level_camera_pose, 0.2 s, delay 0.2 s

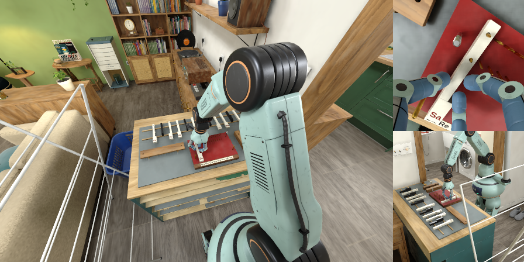R 11 629 424, -6 100 -2, 96 6 26, 18, tips 0 -20 147, 12 9 145, -13 9 146. Base. Head -14 49. Camera 687, 0 75 66, 100 0 0
R503657356494600498596506526018t500500500i500500500m500500500 B500500500 E500500

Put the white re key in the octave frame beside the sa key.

R504649357494600498596506526023i504501501m497501501
